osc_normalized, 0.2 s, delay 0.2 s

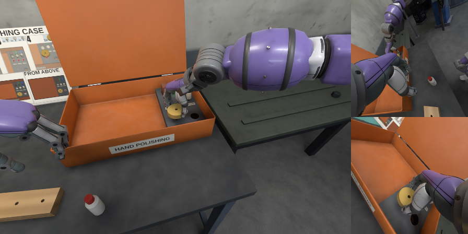R 590 -106 87, 0 -1 -100, 88 47 -1, 51, tips 15 13 124, 23 79 125, 6 79 125, -10 43 56. L 383 187 203, 0 0 -100, -31 95 0, 46, tips 15 -16 125, 24 -78 126, 6 -77 125, -10 -40 66. Base. Head -12 44. Camera 180 -17 454, 70 -15 -69, -21 -98 0

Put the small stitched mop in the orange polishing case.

[-0.002, -0.002, -0.004, 0.000, 0.000, 0.000, 0.24, 0.000, 0.000, 0.000, 0.000, 0.000, 0.000, 0.000, 0.000, 0.000, 0.000, 0.000, 0.000, 0.000, 0.000, 0.000, 0.000, 0.000, 0.000, 0.04, 0.000, 0.000, 0.000, 0.000, 0.000, 0.000, 0.000, 0.000, 0.000, 0.000, 0.000, 0.000, 0.000, 0.000, 0.000, 0.000, 0.000]
